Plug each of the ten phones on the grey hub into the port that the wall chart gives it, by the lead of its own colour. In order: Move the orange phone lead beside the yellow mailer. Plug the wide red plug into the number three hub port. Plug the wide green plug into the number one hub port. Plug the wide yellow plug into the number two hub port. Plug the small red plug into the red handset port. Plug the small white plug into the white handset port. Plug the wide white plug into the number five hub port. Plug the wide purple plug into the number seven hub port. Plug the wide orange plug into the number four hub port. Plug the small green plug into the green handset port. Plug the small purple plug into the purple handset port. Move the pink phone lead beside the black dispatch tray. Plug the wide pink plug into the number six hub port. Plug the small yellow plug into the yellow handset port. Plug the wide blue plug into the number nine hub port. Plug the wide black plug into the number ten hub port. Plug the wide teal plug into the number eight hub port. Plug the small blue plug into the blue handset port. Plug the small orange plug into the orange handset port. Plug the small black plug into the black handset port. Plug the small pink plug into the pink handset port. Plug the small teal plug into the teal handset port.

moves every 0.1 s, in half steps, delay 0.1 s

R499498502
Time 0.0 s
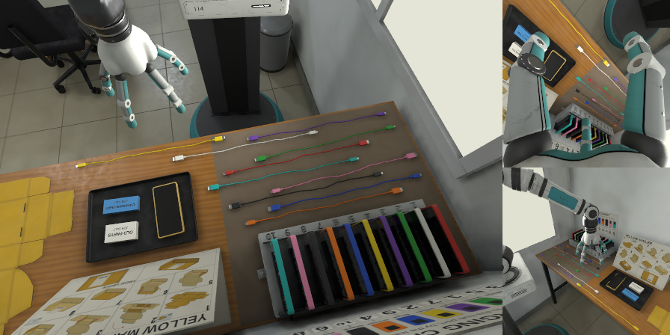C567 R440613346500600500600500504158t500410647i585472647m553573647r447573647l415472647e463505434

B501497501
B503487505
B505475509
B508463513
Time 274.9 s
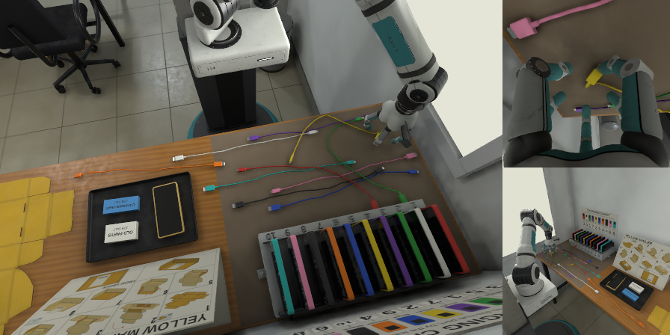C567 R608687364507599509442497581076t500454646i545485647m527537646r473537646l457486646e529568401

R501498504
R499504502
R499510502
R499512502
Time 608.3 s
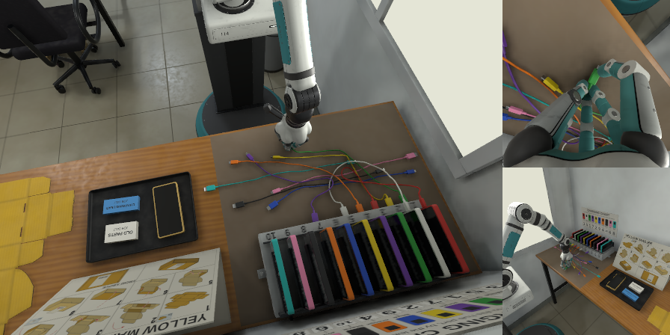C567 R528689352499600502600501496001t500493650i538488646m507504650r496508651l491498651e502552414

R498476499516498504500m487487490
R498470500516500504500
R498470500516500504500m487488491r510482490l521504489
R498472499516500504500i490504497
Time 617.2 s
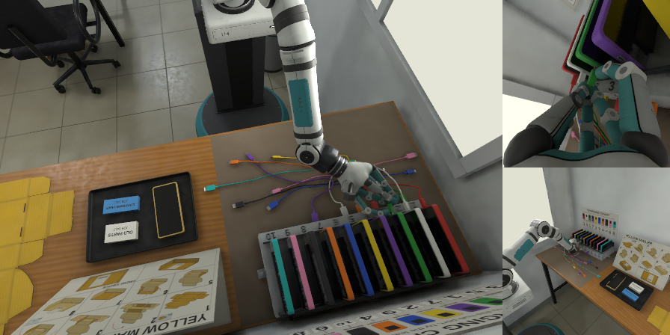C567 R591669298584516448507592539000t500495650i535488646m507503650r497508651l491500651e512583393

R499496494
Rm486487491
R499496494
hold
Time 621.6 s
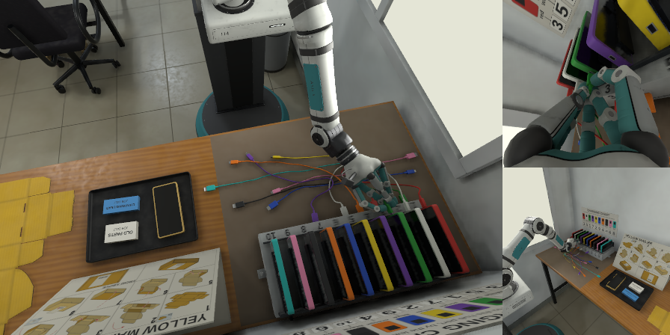C567 R590669297563517424518592536000t500496649i524492642m508501650r502508650l493503650e519578399

hold
hold
R507492488500506492500
R510492489501512485500
R510492491500516484500
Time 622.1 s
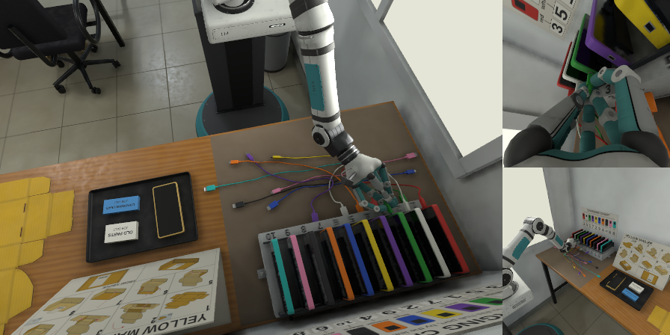C567 R590668296561515422523591536000t500497649i524492641m508501650r502508650l493503650e520579399

R508490490502516483500
R506490492502516481500
R504490491500514484500
R504492491500508490500
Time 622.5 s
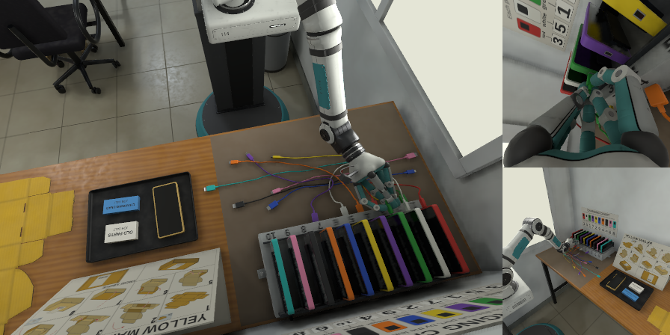C567 R591668296551509415540586533000t500497649i524491641m509501650r502508650l493503650e525581401

R501492489
R501492489
hold
hold
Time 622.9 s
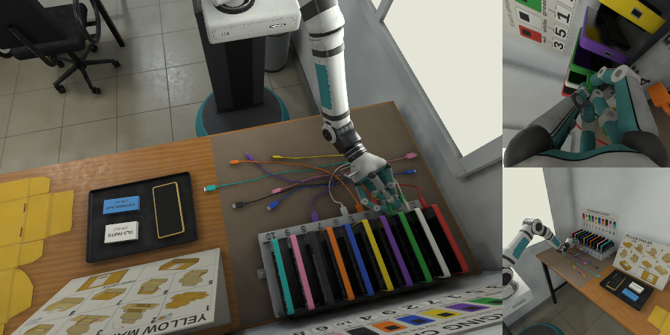C567 R591668295550509414541585533000t500497649i524491641m509501650r502508650l493503650e525581401

hold
R500496492
R500498490
hold
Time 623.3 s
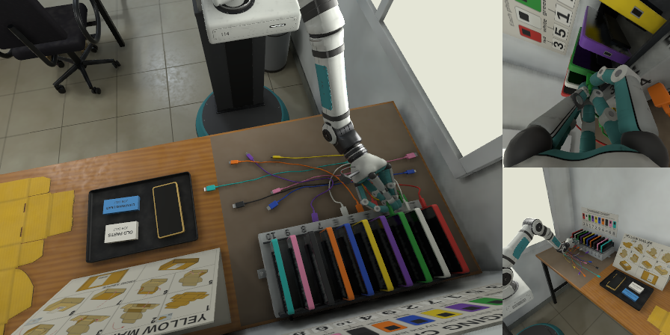C567 R591668295550509414541585533000t500497649i524491641m509501650r502508650l493503650e525582401

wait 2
R499496494t500520488i491505497m479478481r514474481l530505481
R499500496t500503496i499502500m492496493r501492493l508499493
R500500498t500482500i509499504m508519498r484514498l482490498
R498498499t500469498i513498505m513525497r477525499l475488497
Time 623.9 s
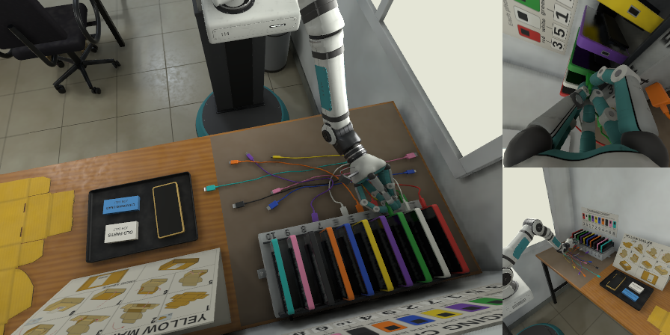C567 R591669295551509414541585533000t500496649i524490642m509501650r502509650l493503650e525582401

R495498503t500469499i514497505m515527498r476525498l472487498
R492498510t500477497i508498502m511521499r477523495l479491498
R491502515t500489498i503499500m512521501r482517494l489495499
R491502513t500496500m510518502r486512496
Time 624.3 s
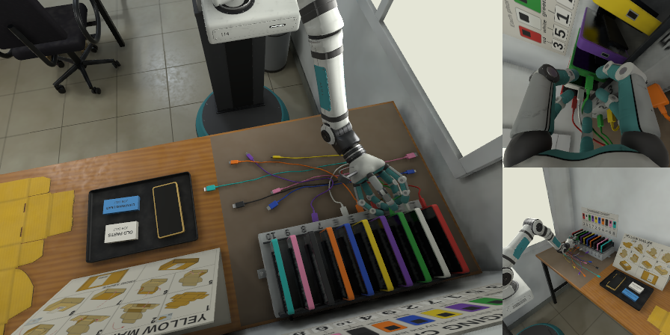C567 R591668295551508414542585533048t500465647i537488647m517520645r481529646l467491647e525582401

R483502515m509515502
R475502514m509512502r496503500
R467500518m508510502r500500502
R460496520m504504501r502498503
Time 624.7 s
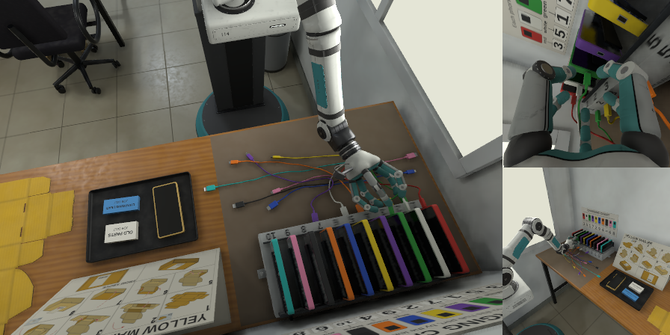C567 R587669299551508414541585533074t500461647i537488646m526537646r468540642l463489646e523579401

R453492526m498496501r504496504
R451486527m496492500r505495503
R451474528m495492500r506494502
R453468526r506494501
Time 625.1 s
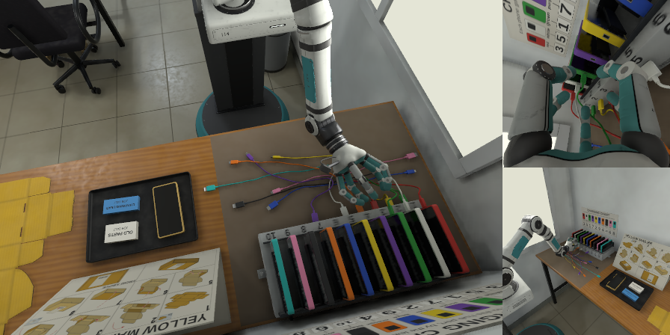C567 R578668303551508414541585533071t500461647i537488646m526536647r471537646l463489646e520575402

R471476515
hold
R498498500
hold
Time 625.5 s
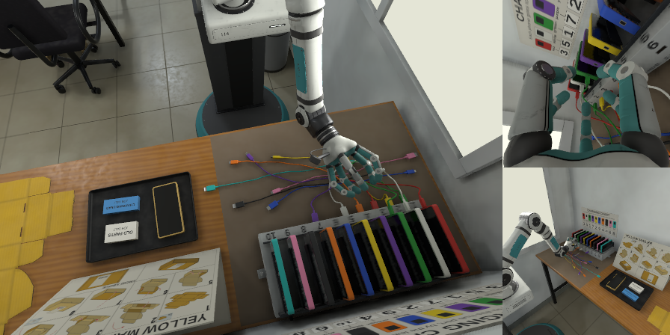C567 R572663307551508414541585533062t500461647i537488646m523531647r477532647l463489646e516569404

R495496503502502500500
R479490515506504501500
R459484527513504501500
R433478539531510501500
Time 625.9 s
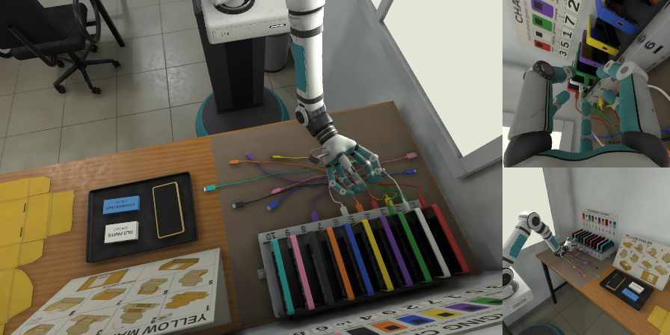C567 R569663309549511414542584535062t500461647i537488646m523531647r477531647l463489646e514564406

R413478548549518500500
R400482554559524498500
R391494552565530496500
R386502549566536494500
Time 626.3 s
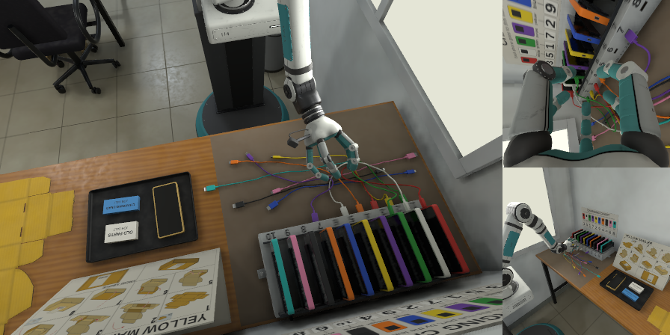C567 R550660319537542417550566556062t500461647i537488646m523531647r477531647l463489646e501546422

R390506546562538493500
R414506536548530494500
R440506523534522498500
R452506516527518500500
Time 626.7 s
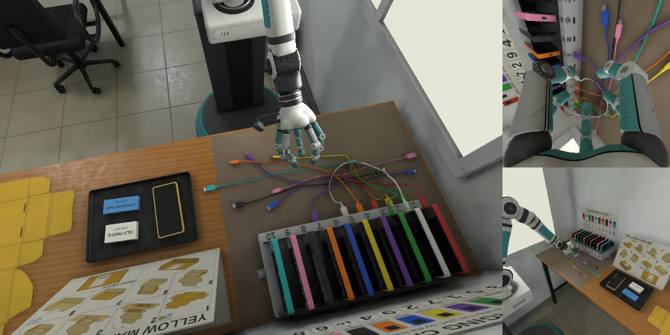C567 R529662328522571433567539564062t500461647i537488646m523531647r477531647l463489646e493539431

R456504513524518496500
R466502513519514495500
R478502510512508497500
R481502507508506500500
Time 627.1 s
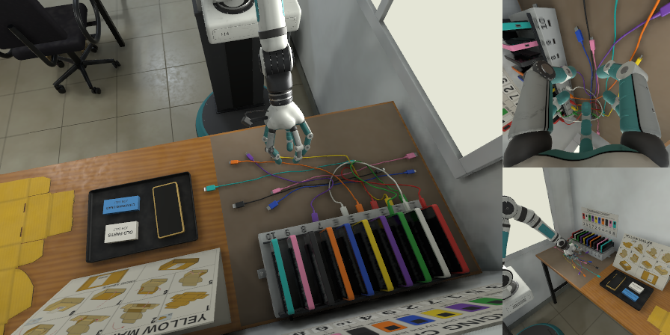C567 R522664331517580443575527561062t500461647i537488646m523531647r477531647l463489646e491538433

R479502505508508500500
R481502505508508500500
R483502506506506501500
R485502506506506501500
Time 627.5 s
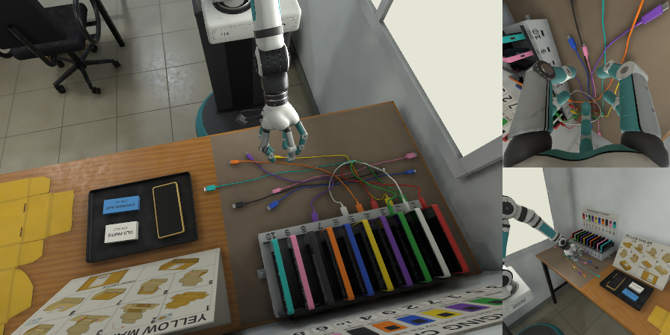C567 R518665332515584447578523559062t500461647i537488646m523531647r477531647l463489646e490538433

R485500506508506500500
R485500506508506500500
R485500506508506498500
R485502506508506498500
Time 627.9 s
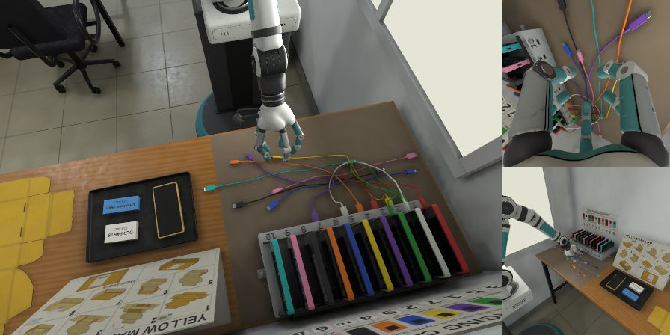C567 R516665333513586451580520556062t500461647i537488646m523531647r477531647l463489646e490538433

R466512511520516497500
R431530521542534496500
R418542526552540495500
R430548524548536494500
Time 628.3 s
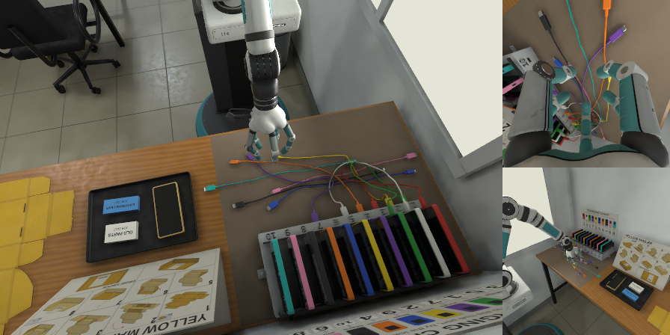C567 R505670337508595470590506544062t500461647i537488646m523531647r477531647l463489646e487541427

R449546517534526498500
R464536513518514500500
R478522510508506500500
R487508507
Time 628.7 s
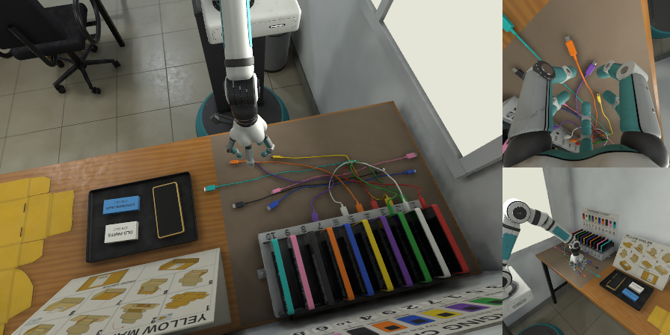C567 R495680341507599490596496529062t500461647i537488646m523531647r477531647l463489646e485545419

hold
hold
R500498500
hold
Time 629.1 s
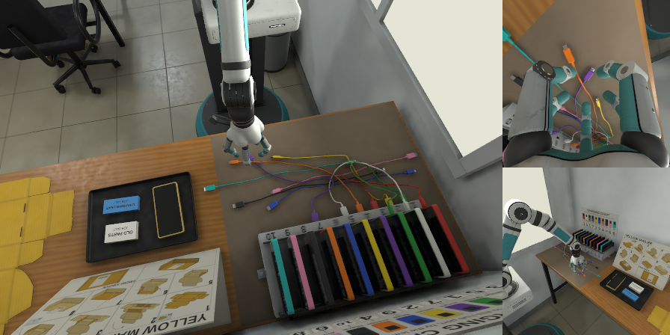C567 R494680341507599490596496529062t500461647i537488646m523531647r477531647l463489646e484545419

hold
hold
R510508489498492499500
R523518478496486499500
R528522472495484497500
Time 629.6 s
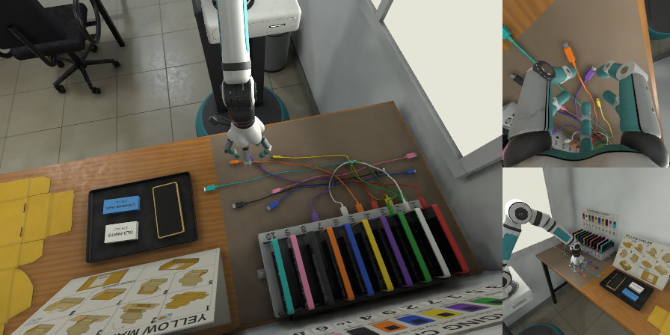C567 R495681340507599490595496531062t500461647i537488646m523531647r477531647l463489646e485546418

R525520475497486497500
R515518486498490499500
R505518497
R498512500
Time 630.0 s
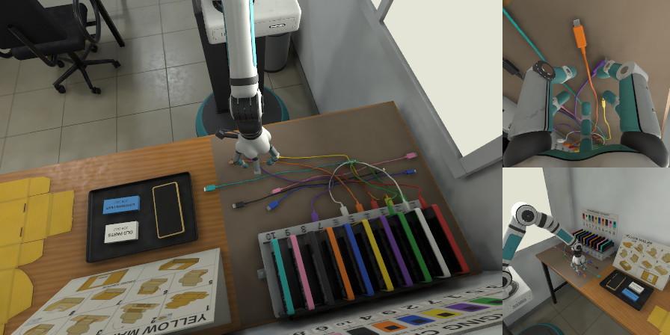C567 R501686335510599489591496541062t500461647i537488646m523531647r477531647l463489646e487551412

R498510500
R499506502i500500501
hold
Ri501499502
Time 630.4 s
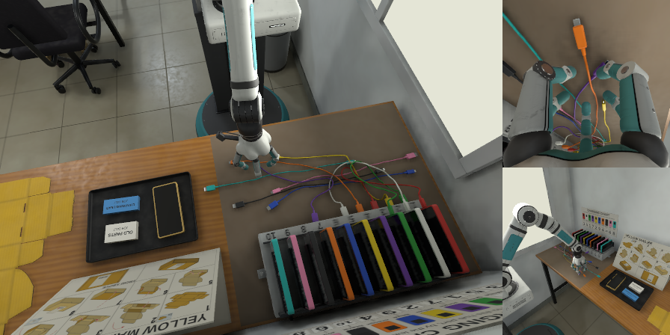C567 R501688335509599489591496541062t500461647i536489645m523531647r477531647l463489646e487551411

hold
R499504502
R494504510498504499500
R488504519498508499500
R485504524500510498500i504498503
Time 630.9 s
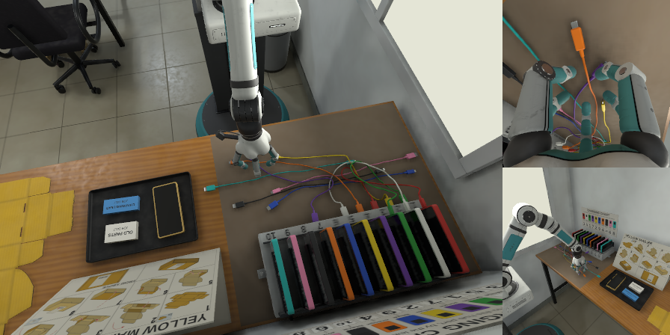C567 R500688336509599488592496538062t500461647i532489645m523531647r477531647l463489646e487550412

R484502527500510498500i507498503
R482502527500510498500i509497504
R482502527500510500500i511497504
R483500523500510500500i504499501
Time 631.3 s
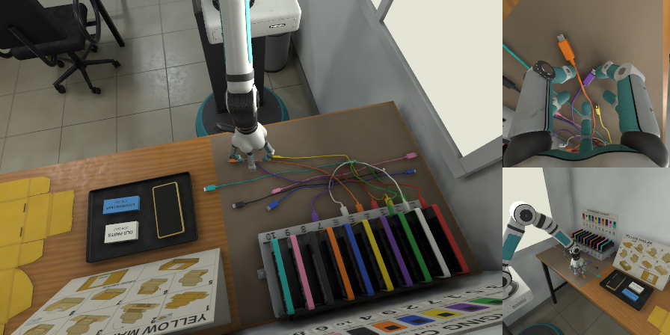C567 R497688341509599487595496532062t500461647i537487648m523531647r477531647l463489646e486549414

R485498522500508500500i499501499
R483498525500508500500i498501498
R485496522500508500500i498501498
R491486515500506500500
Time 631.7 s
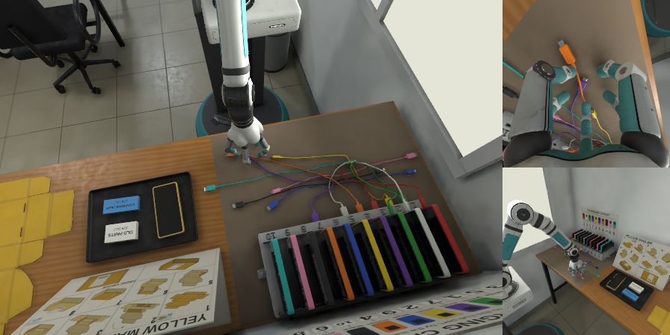C567 R493688346508599487597496525062t500461647i537488647m523531647r477531647l463489646e484546417

R495476505
R490474511502500500500
R482476517502500501500
R476476520505500503500
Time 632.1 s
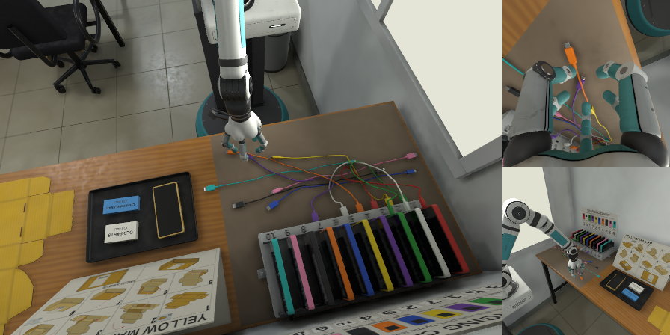C567 R492684348508599487597496524062t500461647i537488646m523531647r477531647l463489646e483544421

R478476520
R487486514502500501500
R495494505
hold
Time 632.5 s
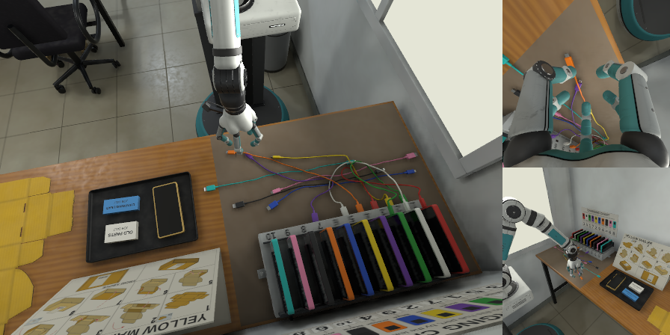C567 R488680351506599490597497524062t500461647i537488646m523531647r477531647l463489646e482541425

hold
hold
R495504487497490497500
R491508471492480494500
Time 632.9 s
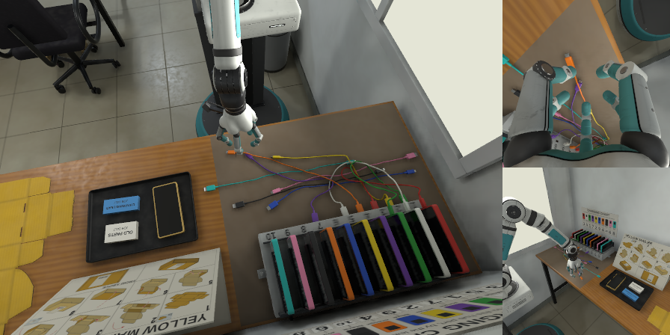C567 R488680351506599489597496525062t500461647i537488646m523531647r477531647l463489646e482541425

R487510464490478492500
R487510466492476492500
R488510468492476494500
R490510467492480494500
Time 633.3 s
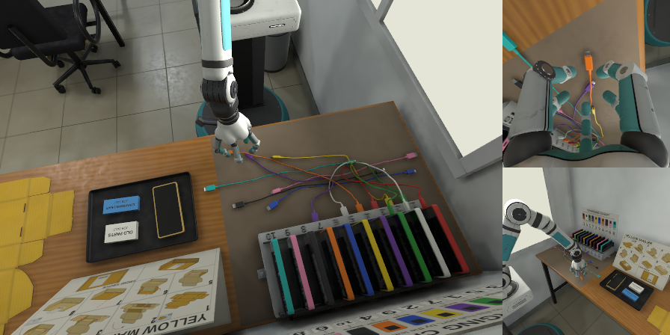C567 R486683343514598486591493542062t500461647i537488646m523531647r477531647l463489646e480544420

R493512481495488495500
R497516495
R500514502
R500510502
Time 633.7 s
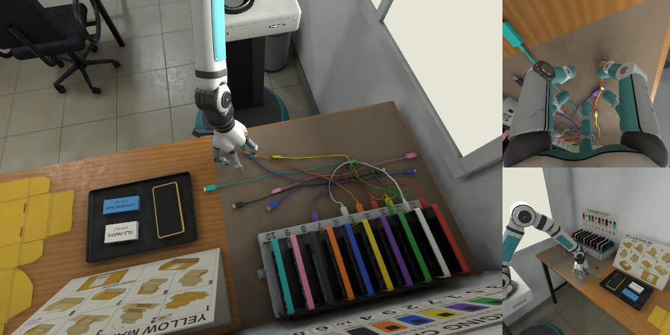C567 R485687339518597484587492549062t500461647i536488646m523531647r477531647l463489646e478548415

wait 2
Ri502499502
hold
R501502504i503499502
R503502514498508499500
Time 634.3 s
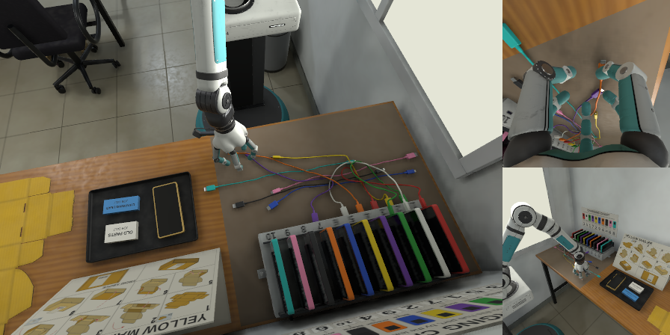C567 R485687339517597484587492549062t500461647i535489646m523531647r477531647l463489646e478548415

R506502525498518499500i504499502
R510502533500522500500i506500502
R510502533500522500500
R509502527500522498500
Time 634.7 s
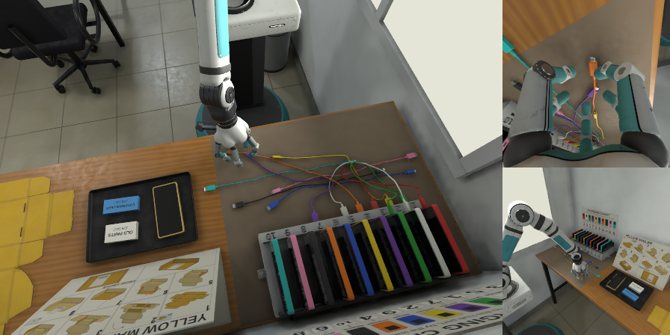C567 R487687344515597481592493538062t500461647i537488647m523531647r477531647l463489646e479545418

R510498522500518498500i500500499
R511498520500516500500i498500499
R511498518500516500500
R511498518500516500500
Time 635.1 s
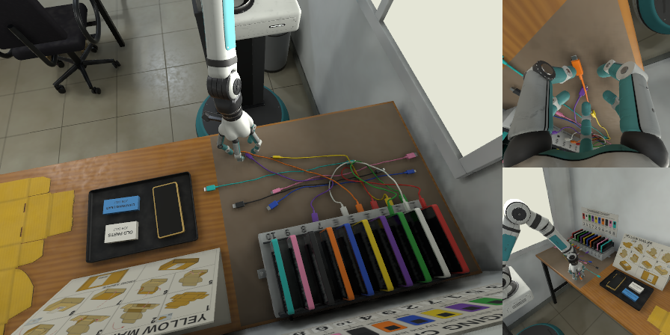C567 R489687348513597479597493525062t500461647i538488647m523531647r477531647l463489646e481544421

R511496518500514500500
R507486513500508500500
R503476503
R503478487505488503500
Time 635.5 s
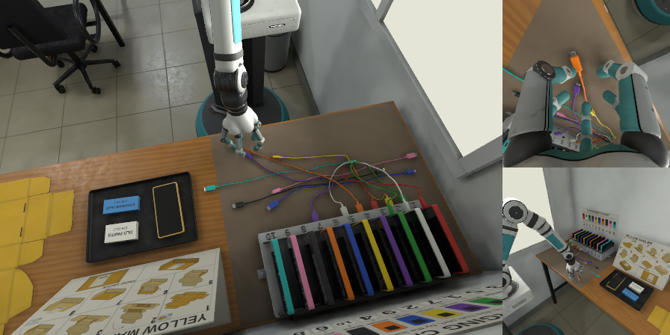C567 R491686351511597478598493517062t500461647i537488647m523531647r477531647l463489646e482542425

R504482474507474504500
R506486468508470506500
R506486468508470506500
R507488469510470506500
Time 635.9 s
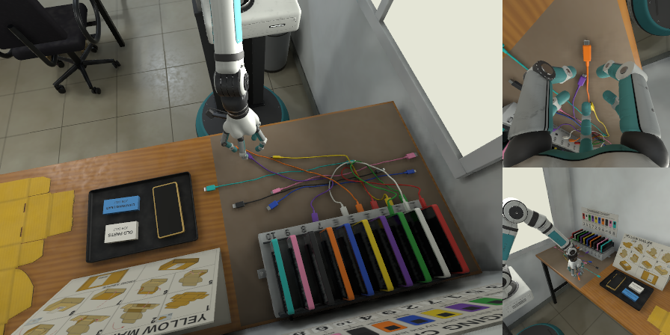C567 R492682346511598484595495531062t500461647i537488647m523531647r477531647l463489646e483543422

R505488472508472506500
R504492483505482503500
hold
hold
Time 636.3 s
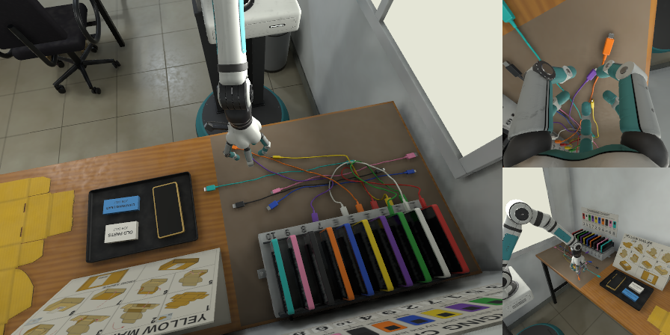C567 R494680341509599492587496549062t500461647i537488647m523531647r477531647l463489646e484546418

hold
hold
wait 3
R500500500
hold
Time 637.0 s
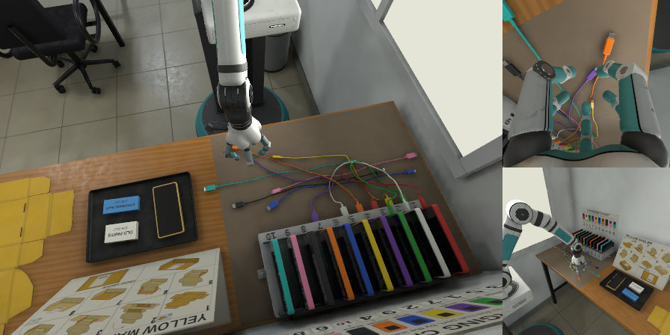C567 R494680341509599492587496548062t500461647i537488647m523531647r477531647l463489646e484546418

hold
hold
R486504501491494490500
R472512503483490482500
R464514503480488478500
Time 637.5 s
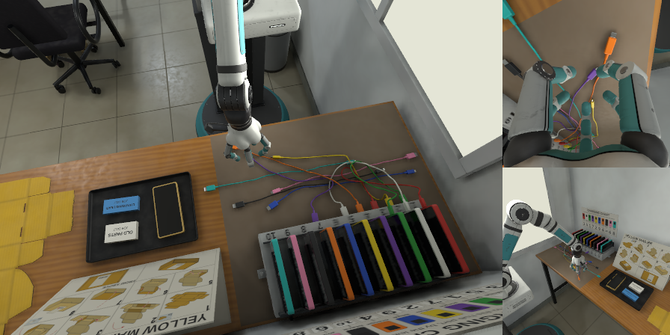C567 R492682340514598488586494551062t500461647i537488647m523531647r477531647l463489646e481546418

R467514500481490480500
R479516499488494486500
R492516502
R499512502
